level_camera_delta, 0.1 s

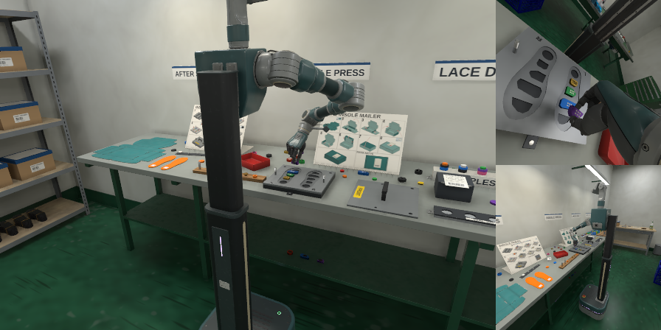R 213 523 1411, -11 99 10, -65 0 -76, 6, tips 16 32 124, 15 62 125, 7 45 63, -10 43 56, -22 42 51. Base. Camera 603, -2 35 93, 100 4 0

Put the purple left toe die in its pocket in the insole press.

R504518507499480499494t501516495i503484495m500500500r500499500l500500500 B500500500
